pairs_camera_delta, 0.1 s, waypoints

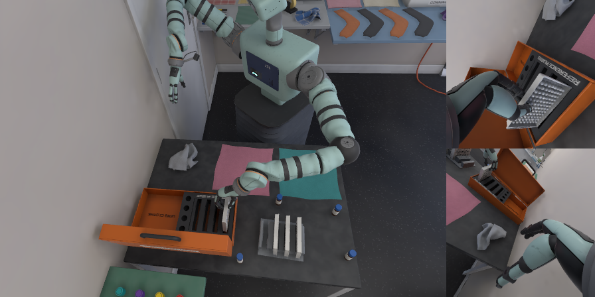R -189 -239 1109, 8 59 80, -31 78 -54, 81, tips 13 -10 103, 18 89 104, 3 90 105. L 10 210 936, -1 81 58, 99 9 -11, 9, tips 12 -28 104, 17 -49 105, 4 -50 104. Base. Camera 1010, -8 -59 -80

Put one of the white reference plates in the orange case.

R: position x=+1 y=+0 z=-1 rotation rx=-0.1 ry=+0.4 rz=+0.5 thumb thumb_x=+0 thumb_y=+0 thumb_z=+0 index index_x=+0 index_y=+0 index_z=+0 | L: position x=+1 y=+4 z=+2 rotation rx=+1.5 ry=+0.4 rz=-0.4 grip=-9 thumb thumb_x=+1 thumb_y=-20 thumb_z=-7 index index_x=+0 index_y=+13 index_z=-5 middle middle_x=+0 middle_y=+6 middle_z=-3 | base forward=+0 left=+0 turn_left=+0.0
